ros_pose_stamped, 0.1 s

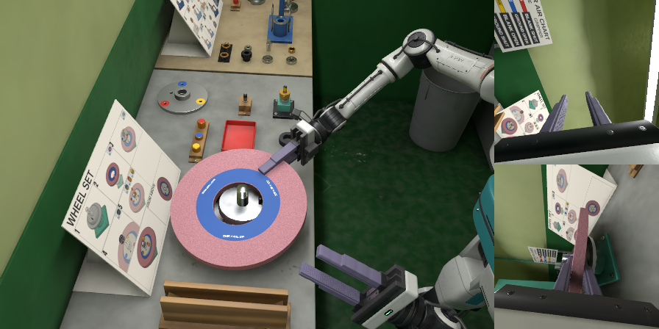R 624 -256 120, 74 64 -18, -11 -15 -98, 21. L 549 183 362, 87 -23 43, -45 -5 89, 45. Base. Camera 662 674 1102, 1 -70 -71, -100 -1 1
right_pose: {position: {x: 0.6243, y: -0.2561, z: 0.1204}, orientation: {x: -0.704, y: 0.306, z: -0.277, w: 0.578}}
right_gripper: {position: 0.0210}
left_pose: {position: {x: 0.5492, y: 0.1829, z: 0.3617}, orientation: {x: 0.449, y: 0.292, z: 0.567, w: 0.626}}
left_gripper: {position: 0.0451}
base: {forward: 0.0000, left: 0.0000, turn_left: 0.000}

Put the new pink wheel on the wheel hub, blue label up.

right_pose: {position: {x: 0.6224, y: -0.2581, z: 0.1244}, orientation: {x: -0.704, y: 0.305, z: -0.277, w: 0.578}}
right_gripper: {position: 0.0002}
left_pose: {position: {x: 0.5486, y: 0.1830, z: 0.3621}, orientation: {x: 0.449, y: 0.292, z: 0.567, w: 0.626}}
base: {forward: 0.0002, left: 0.0001, turn_left: 0.001}
